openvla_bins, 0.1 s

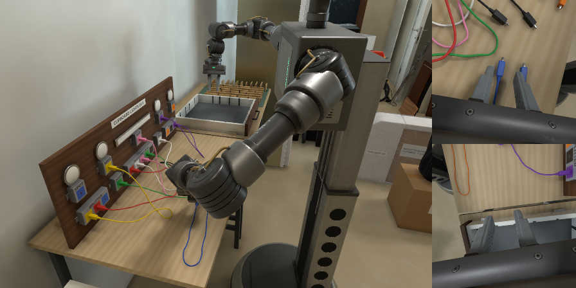R -13 -287 1482, -5 97 23, -98 -9 16, 32. L -71 196 1080, 6 41 91, 99 5 -9, 32. Base. Camera 1572, 0 -87 -49

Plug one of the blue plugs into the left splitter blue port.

128 128 128 128 128 128 74 129 132 134 128 128 128 74 128 128 128
